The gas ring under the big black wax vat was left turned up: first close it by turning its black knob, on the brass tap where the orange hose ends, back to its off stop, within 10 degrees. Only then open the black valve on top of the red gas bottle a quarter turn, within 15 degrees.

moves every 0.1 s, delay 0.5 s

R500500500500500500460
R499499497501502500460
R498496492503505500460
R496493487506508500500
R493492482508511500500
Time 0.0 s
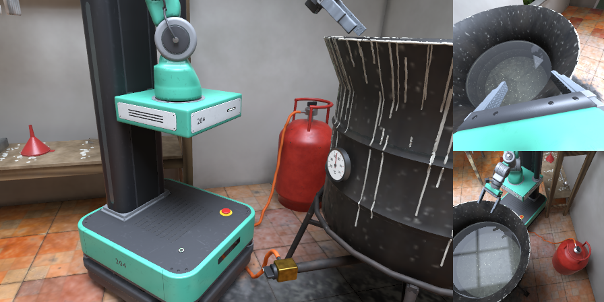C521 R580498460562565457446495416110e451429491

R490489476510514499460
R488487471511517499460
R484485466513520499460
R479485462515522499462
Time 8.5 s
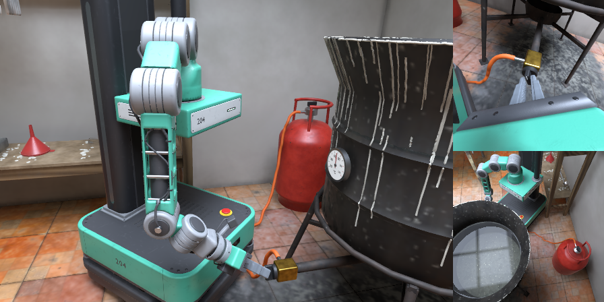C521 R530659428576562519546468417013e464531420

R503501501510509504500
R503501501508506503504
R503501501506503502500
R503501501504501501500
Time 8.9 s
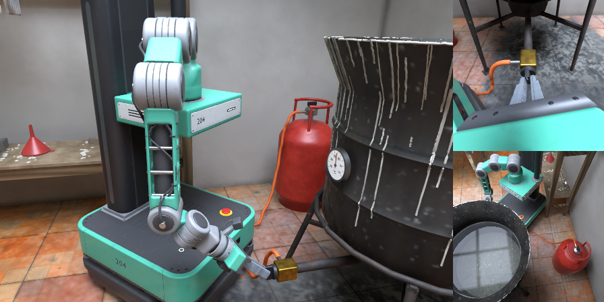C521 R530659429574566517532489406012e466527419

hold
hold
R500500500500500500500
hold
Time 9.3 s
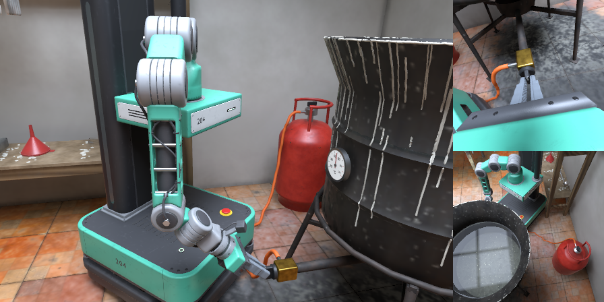C521 R530659429572567518523501403011e467526419

hold
hold
R500500500500500500500
hold
hold
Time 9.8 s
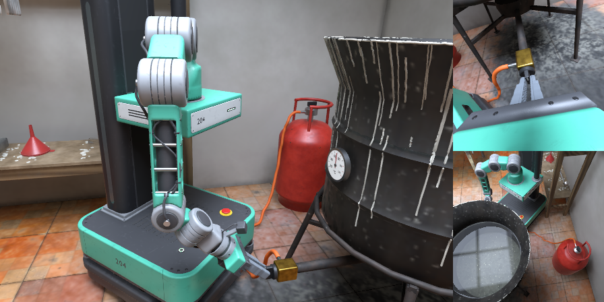C521 R530659429572567518523502403011e467526419

hold
R500500500501500500510
R500500500501500500509
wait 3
R497497499502501500495
R492494498
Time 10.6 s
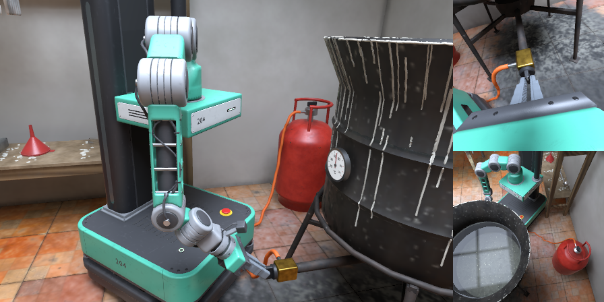C521 R530659429572567518523501403011e467526419

R488486497501499500500
R487477500499497500500
R496469507496493499500
R510464518494487498500
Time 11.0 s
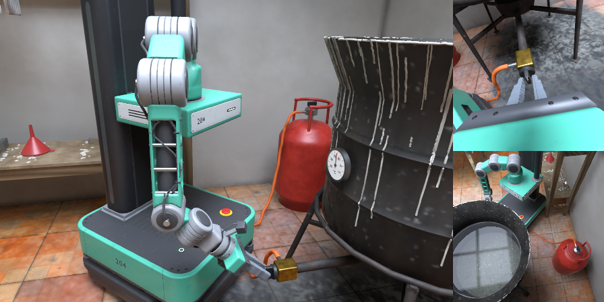C521 R530659429572567519523502403016e467526419

R520460530492482497500
R524460540491478497500
R525463547490476497500
R525468551490476496500
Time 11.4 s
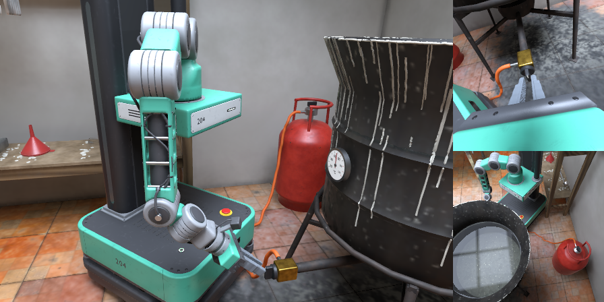C521 R526652428571567520525502403016e463517417

R525472555490475496500
R523475556490475496500
R522477556490476496500
R521478557490476495500
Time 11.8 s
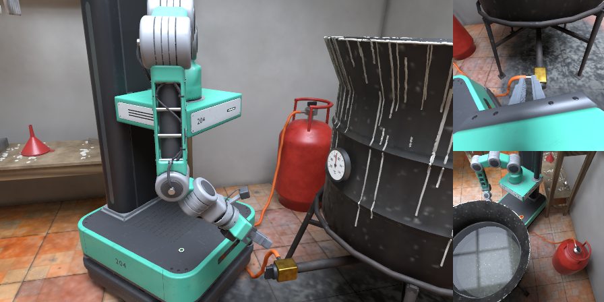C521 R534636441567568530549489414016e477500418

R521478558490476495500
R521479559490475494500
R520480558490476493500
R520480557490476492500
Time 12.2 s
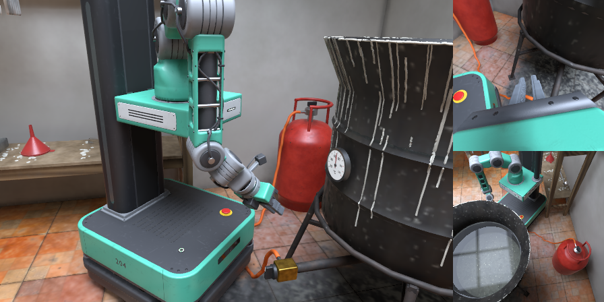C521 R544624464558570541575474439016e496487428

R520479557490476492500
R520479557490476491500
R521479557489476490500
R521479557490477490500
